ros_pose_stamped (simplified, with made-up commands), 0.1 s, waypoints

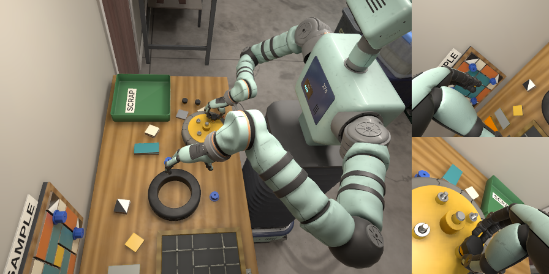R 358 -120 1008, -1 1 -100, 96 -27 -1, 26, tips 13 20 104, 20 59 105, 5 58 105. L 488 278 1310, 0 0 -100, -100 0 0, 81, tips 13 10 103, 20 -89 104, 5 -89 105. Base. Camera 523 581 1898, -11 -55 -83, -99 7 9
right_pose: {position: {x: 0.3582, y: -0.1203, z: 1.0082}, orientation: {x: -0.798, y: -0.602, z: 0.000, w: 0.008}}
right_gripper: {position: 0.0264}
right_thumb: {thumb_x: 0.0132, thumb_y: 0.0198, thumb_z: 0.1042}
right_index: {index_x: 0.0197, index_y: 0.0592, index_z: 0.1052}
right_middle: {middle_x: 0.0052, middle_y: 0.0583, middle_z: 0.1052}
left_pose: {position: {x: 0.4877, y: 0.2779, z: 1.3102}, orientation: {x: 0.707, y: -0.707, z: -0.001, w: 0.002}}
left_gripper: {position: 0.0806}
left_thumb: {thumb_x: 0.0127, thumb_y: 0.0104, thumb_z: 0.1033}
left_index: {index_x: 0.0199, index_y: -0.0889, index_z: 0.1043}
left_middle: {middle_x: 0.0054, middle_y: -0.0895, middle_z: 0.1053}
base: {forward: 0.0000, left: 0.0000, turn_left: 0.000}

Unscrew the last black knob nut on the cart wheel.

right_pose: {position: {x: 0.3579, y: -0.1188, z: 1.0087}, orientation: {x: -0.847, y: -0.532, z: 0.001, w: -0.002}}
right_gripper: {position: 0.0209}
right_thumb: {thumb_x: 0.0131, thumb_y: 0.0215, thumb_z: 0.1041}
right_index: {index_x: 0.0197, index_y: 0.0553, index_z: 0.1051}
right_middle: {middle_x: 0.0052, middle_y: 0.0555, middle_z: 0.1052}
left_pose: {position: {x: 0.4874, y: 0.2784, z: 1.3102}, orientation: {x: 0.707, y: -0.707, z: 0.000, w: 0.001}}
base: {forward: -0.0001, left: 0.0002, turn_left: 0.000}
